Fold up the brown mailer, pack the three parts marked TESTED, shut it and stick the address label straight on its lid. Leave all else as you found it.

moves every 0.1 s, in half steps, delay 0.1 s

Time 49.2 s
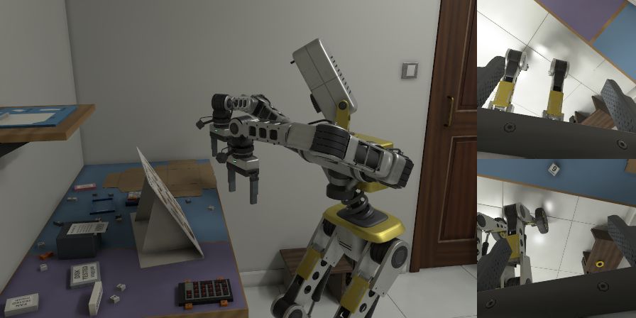C517 R484623653500600500447500585110e520582714 L502626566500600500447500585110e556570517

hold
R500496500 L500496500
R500484500e500484500 L500484500e500484500
R500466500e500466500 L500466500e500466500
R500454500e500456500 L500454500e500456500
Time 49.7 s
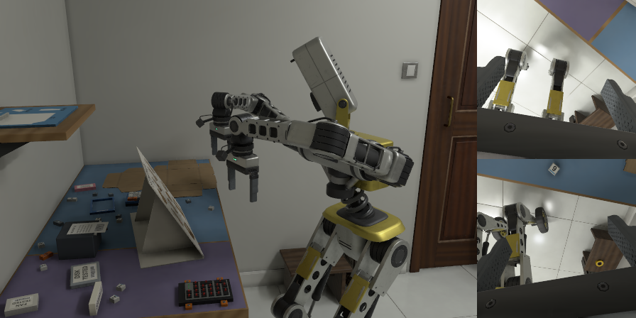C517 R484620653500600500447500585110e520581714 L502623566500600500447500585110e556569517

R500448500e499454499 L500448500e501454501
R500454500e499458499 L500454500e501456501
R500460500e500460500 L500460500e500460500
R500462500e500460500 L500462500e500462500
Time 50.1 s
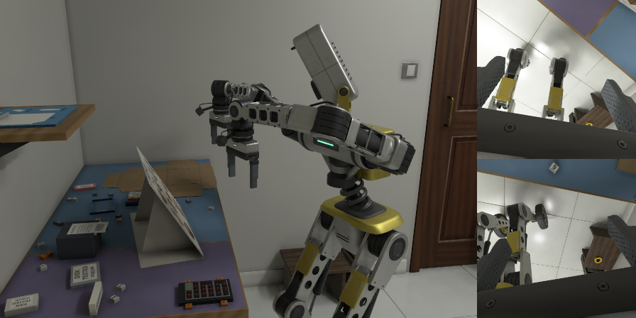C517 R484608653500600500447500585110e520569713 L502611566500600500447500585110e556557518

R500462500e500462500 L500462500e500462500
R500462500e500462500 L500462500e500462500
R500470500e500464500 L500470500e499464499
R500484500e500474503 L500484500e499476499
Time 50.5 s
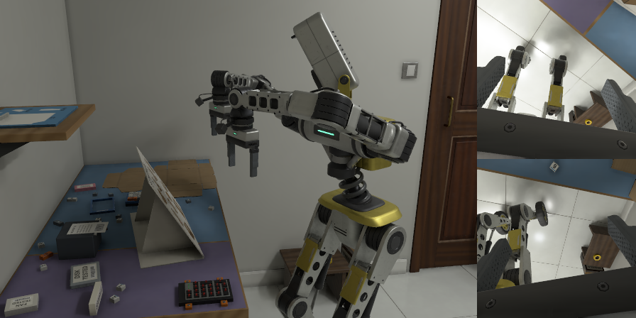C517 R484600653500600500447500585110e520560713 L502603566500600500447500585110e556548517

hold
hold
hold
hold
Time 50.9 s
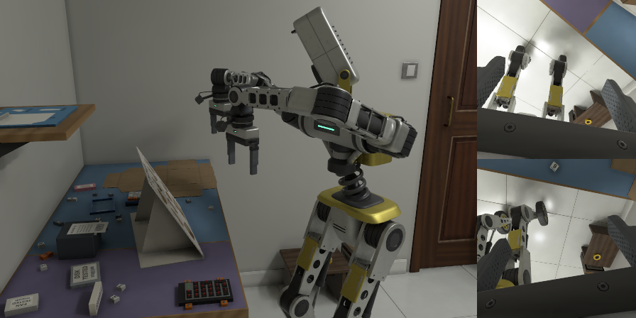C517 R484600653500600500447500585110e520559714 L502603566500600500447500585110e555547517

hold
L500500503
L500500511506496500500
L499502524514492499500e500502497
L499502537524488498500e501502496
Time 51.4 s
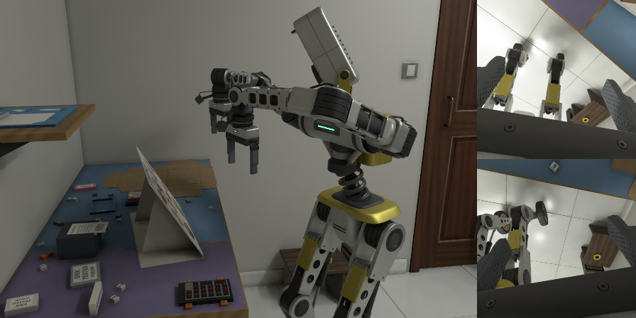C517 R484600653500600500447500585110e520559714 L502603568500600505445496583110e555548517

L499498551531482496500e501504496
L497494562538476494500e501506496
L494486574548468493500e501508493
L489474580555462488500e501510490
